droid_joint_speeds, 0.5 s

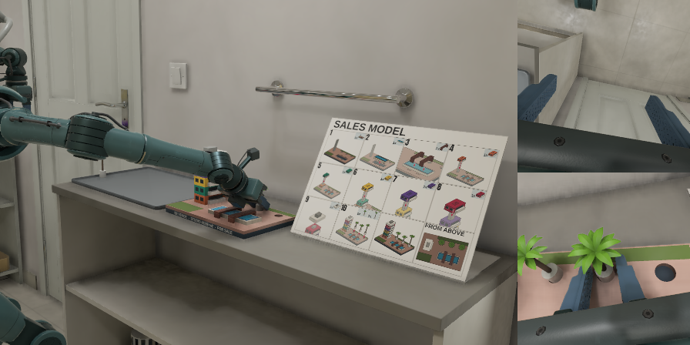R joints 95 82 -114 68 -40 28 -53, 551 -606 837, 80 11 -59, 13 -99 0, 29. L joints -15 125 34 126 -54 82 -131, 324 262 985, 0 0 -100, 0 100 0, 110. Torso joints 273. Base. Camera -483 -1540 1216, 72 66 -21, 68 -74 2

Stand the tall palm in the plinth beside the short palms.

[0.19, 0.30, 0.06, 0.28, -0.42, 0.14, 0.28, 0.67, 0.00, 0.00, 0.00, 0.00, 0.00, 0.00, 0.00, 0.00, 0.000, 0.000, 0.000, 0.000]
